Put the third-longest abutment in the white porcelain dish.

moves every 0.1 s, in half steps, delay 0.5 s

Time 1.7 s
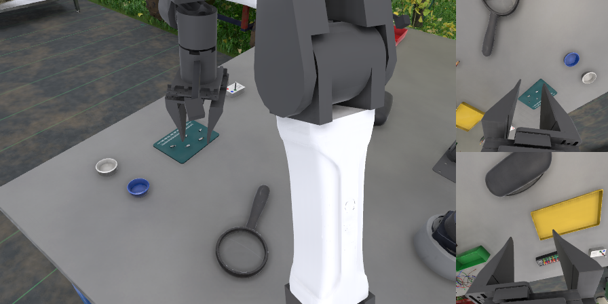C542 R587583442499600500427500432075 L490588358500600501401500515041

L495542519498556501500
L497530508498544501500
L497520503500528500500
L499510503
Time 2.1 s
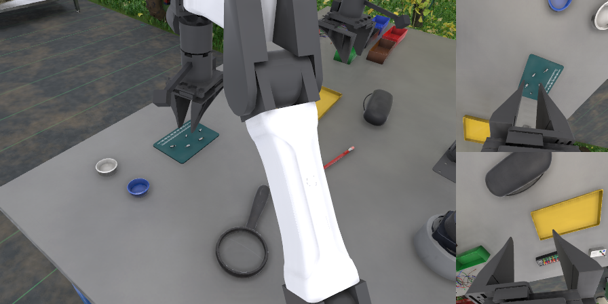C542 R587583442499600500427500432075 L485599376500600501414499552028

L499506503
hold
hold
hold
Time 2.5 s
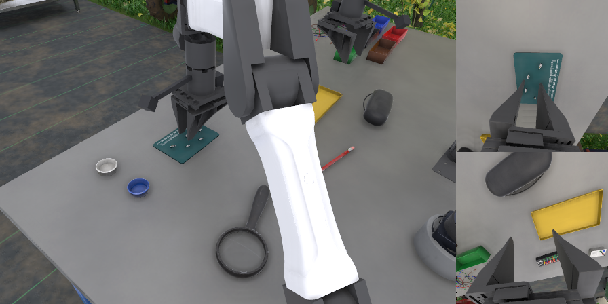C542 R587583442499600500427500432075 L485606379500600499433500574028

L500498500
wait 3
L504500499503502501492
L507504495503500503490
L508510493
L508514493501498504500
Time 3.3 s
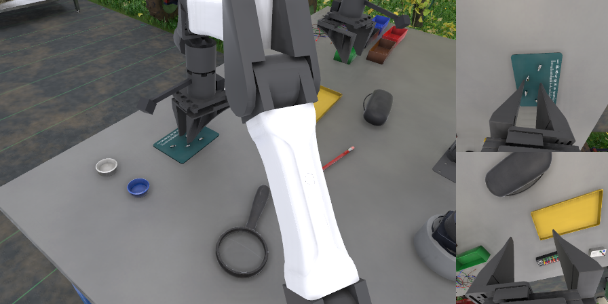C542 R587583442499600500427500432075 L485607379500600499434500575028

L505514496502498506500
L504512499
L500508500
L500504500
hold
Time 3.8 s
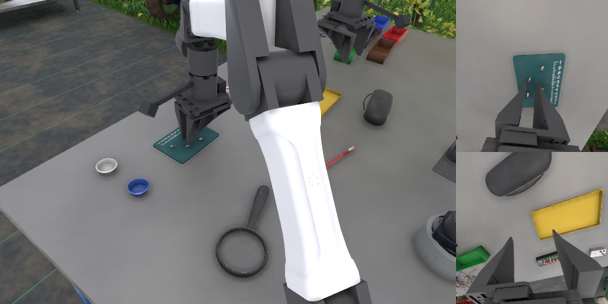C542 R587583442499600500427500432075 L486608378499600500434499575018

L500500500501498502500
hold
hold
hold
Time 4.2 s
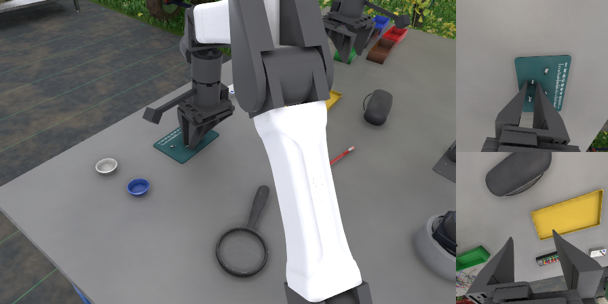C542 R587583442499600500427500432075 L486611377497600501434498575018

L500500500500500500482
hold
hold
hold
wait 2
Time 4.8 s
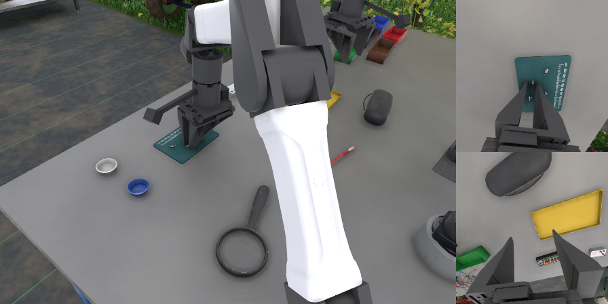C542 R587583442499600500427500432075 L486611377497600501433497575018

hold
L498490501
L496478500
L482460492
L463446482
L433442466
L411448453
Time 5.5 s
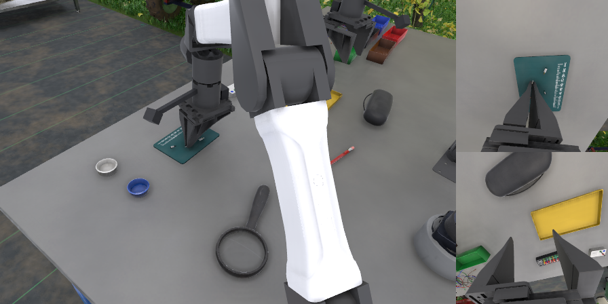C542 R587583442499600500427500432075 L486611377497600501433497575004

L396464442
L392478437
L393496441503500501500
L404512447
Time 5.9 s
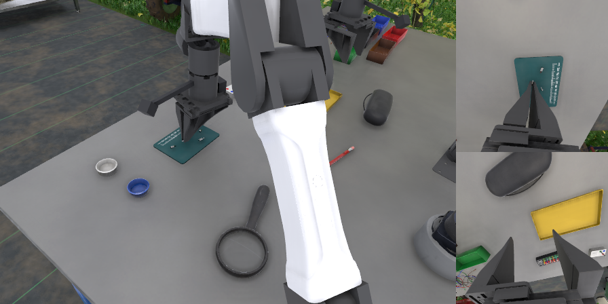C542 R587583442499600500427500432075 L481603375497600501433497574004

L428524459
L451526472
L471526486
L484524491
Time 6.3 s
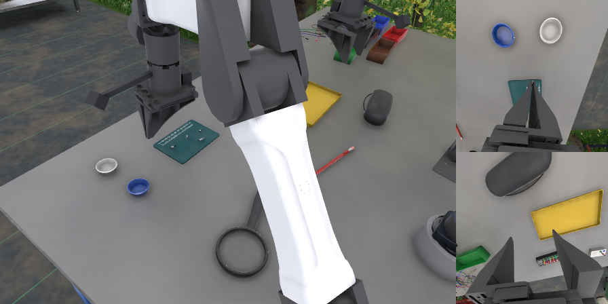C542 R587583442499600500427500432075 L462597365496600502433496574004

L492518497
L498514501
hold
hold
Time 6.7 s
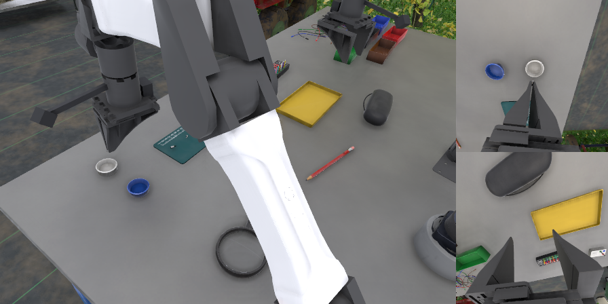C542 R587583442499600500427500432075 L449601357496600502433496574004

hold
hold
hold
L497512499
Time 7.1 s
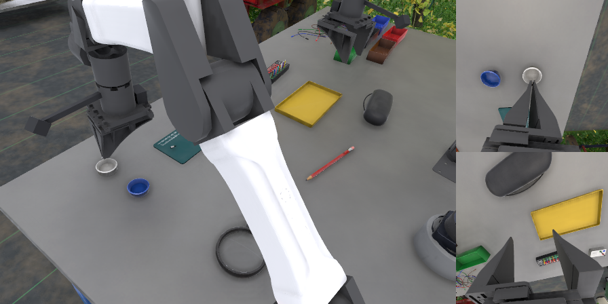C542 R587583442499600500427500432075 L448604357496600502433496574004

L495518498
L494528496
L495532498
L497532499
L498524501
L498516501
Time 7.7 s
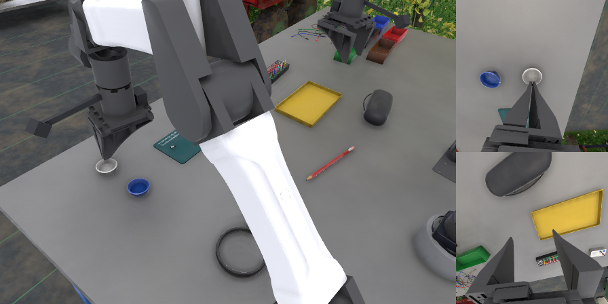C542 R587583442499600500427500432075 L448605356496600502433496574004

L500512500
hold
hold
hold
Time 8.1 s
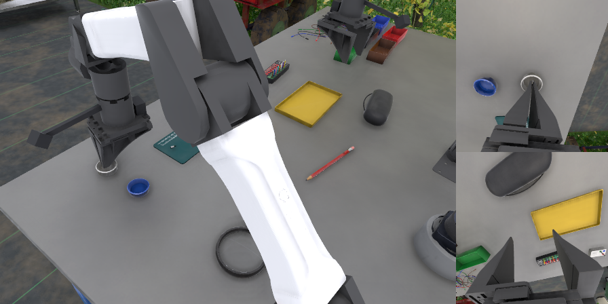C542 R587583442499600500427500432075 L447610356496600502433496574004

hold
hold
L501506502499500498510
L501506502499500498508
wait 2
L502500499
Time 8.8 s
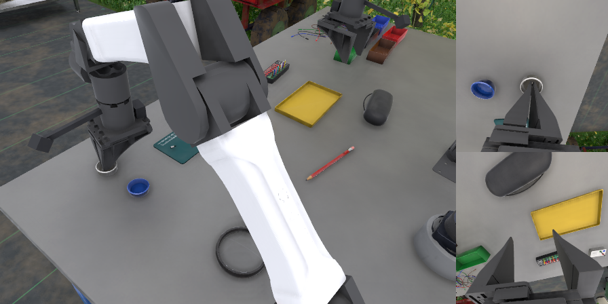C542 R587583442499600500427500432075 L447611356496600502433496574004

L502490499
L504472499
L505450496
L510434492502500499532
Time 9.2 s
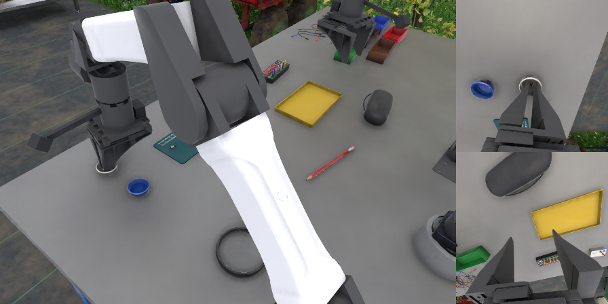C542 R587583442499600500427500432075 L447611356496600502433496574012

L518424486
L521434483500502500540
L521450483500500500533
L516468487
hold
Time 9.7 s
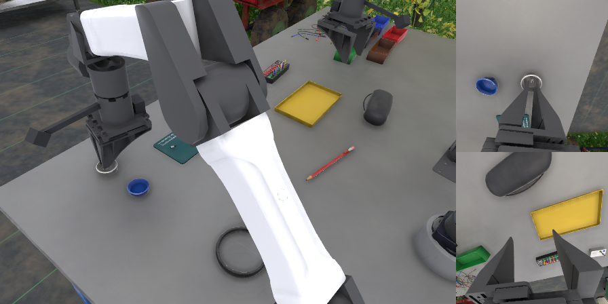C542 R587583442499600500427500432075 L447605355496600501433497574012

hold
hold
hold
hold
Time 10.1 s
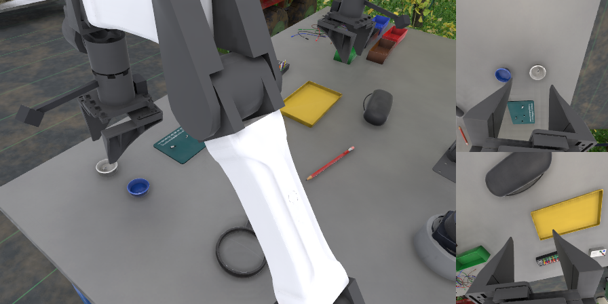C542 R587583442499600500427500432075 L451594352496600502433496574075

hold
hold
hold
hold
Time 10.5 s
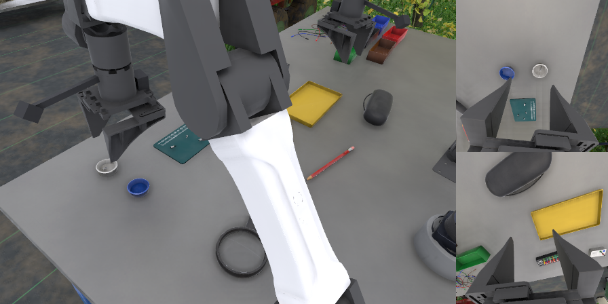C542 R587583442499600500427500432075 L451593352496600502433496574075

hold
hold
hold
hold
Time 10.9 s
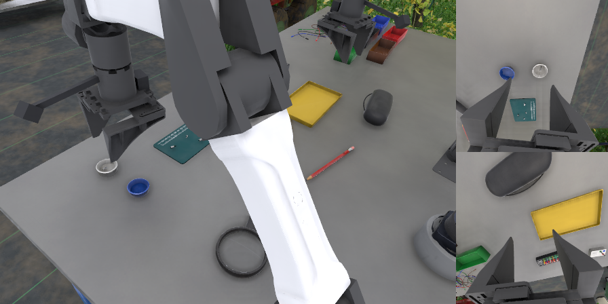C542 R587583442499600500427500432075 L451593352496600502433496574075

hold
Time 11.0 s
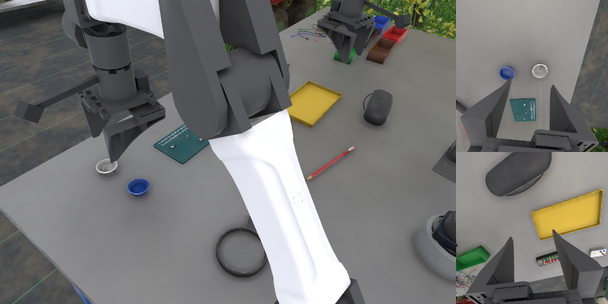C542 R587583442499600500427500432075 L451593352496600502433496574075

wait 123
L502498499
done
